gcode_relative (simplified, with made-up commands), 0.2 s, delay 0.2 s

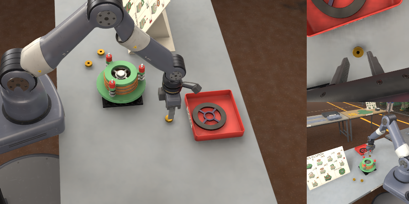R 523 -166 856, 1 -1 -100, -31 -95 0, 42. Base. Camera -95 -1137 2277, 31 56 -77, 90 -44 5

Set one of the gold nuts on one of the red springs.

G91 G1 X0.0 Y-0.6 Z-14.5
